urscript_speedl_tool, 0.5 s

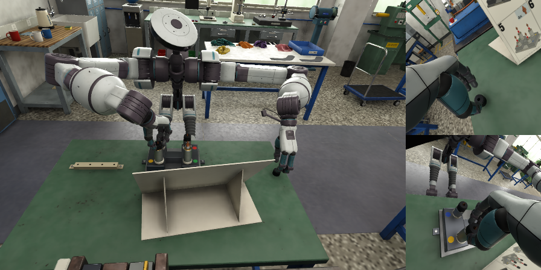R -146 571 717, -1 100 0, 52 1 85, 22, tips 21 38 152, 34 81 154, 8 80 154. L 372 653 723, 0 100 0, -7 0 100, 39, tips 22 -28 153, 33 -87 155, 9 -88 155. Base. Camera 717, 4 58 81, 100 -6 0

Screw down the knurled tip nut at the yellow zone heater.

speedl(in_tool([0.004, 0.001, 0.001, 0.01, 0.00, 1.87]), a=5) # right
rq_move(239) # right
set_thumb([0.000, 0.000, 0.000]) # right
set_index([0.000, 0.000, 0.000]) # right
set_middle([0.000, 0.000, 0.000]) # right
speedl(in_tool([0.000, 0.000, 0.000, 0.00, 0.00, 0.00]), a=5) # left
rq_move(172) # left
set_thumb([0.000, 0.000, 0.000]) # left
set_index([0.000, 0.000, 0.000]) # left
set_middle([0.000, 0.000, 0.000]) # left
set_base([0.000, 0.000, 0.000])
